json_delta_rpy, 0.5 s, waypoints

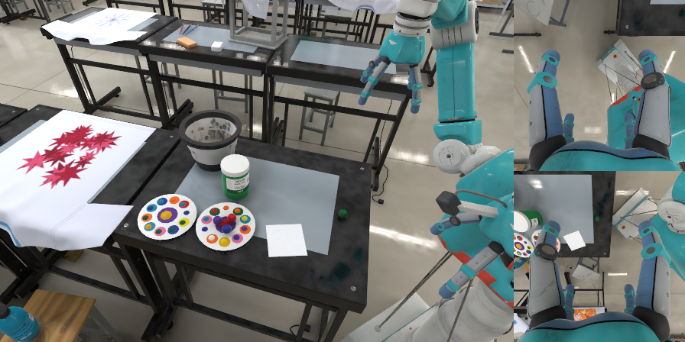R 264 -385 1240, 0 0 -100, 0 100 0, 126, tips 0 -73 123, 72 0 123, 0 72 123, -72 0 123. L 419 -34 1180, 0 0 -100, 0 -100 0, 126, tips 0 73 123, 73 0 123, 0 -73 123, -73 0 123. Camera 803 6 1563, -35 -64 -68, -88 47 1

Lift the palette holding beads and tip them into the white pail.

{"right": {"position": {"x": 0.9, "y": -0.3, "z": -79.8}, "rotation": {"roll": 0.0, "pitch": -0.1, "yaw": 0.0}}, "left": {"position": {"x": 1.4, "y": 0.4, "z": -80.1}}}
